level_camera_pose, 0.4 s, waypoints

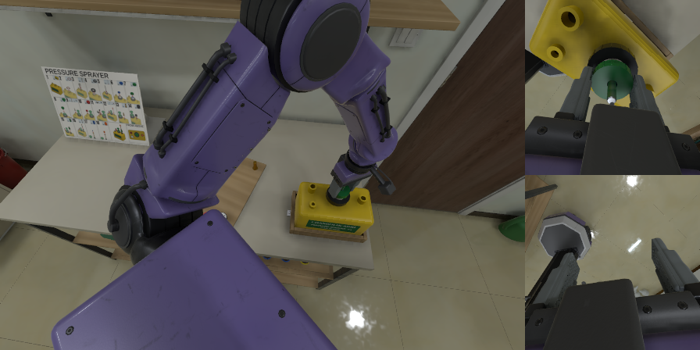R 652 281 -250, 0 100 0, 67 0 -74, 94. L 234 546 320, 0 100 1, 93 0 37, 49. Base. Head 48 56. Camera 746, 0 83 56, 100 0 0
R663570188500600500567500426094 L559637330500600501593500537049 B500500500 E500500

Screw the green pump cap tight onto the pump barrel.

L559637330499600500585501447043
